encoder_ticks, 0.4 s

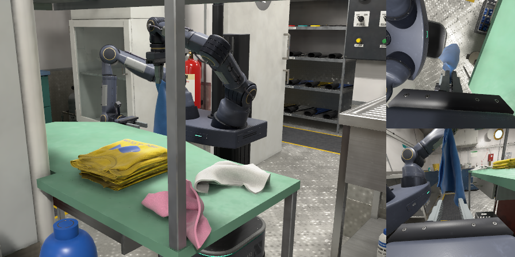R joints 37 53 -3 111 46 83 -169, 326 -158 815, -5 100 0, 100 5 0, 38. L joints 1 53 88 93 -53 106 -172, 331 -26 1037, 0 0 -100, 99 12 0, 4. Torso joints 435. Base. Camera 1480 1181 1267, -72 -64 -26, -66 75 0
2468,2655,2014,3308,2571,2987,130,38,2056,2657,3045,3108,1441,3258,85,4,435,0,0,2048

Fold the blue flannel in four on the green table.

2502,2656,2055,3334,2573,2947,153,35,2056,2670,3049,3098,1428,3269,87,0,435,0,0,2048
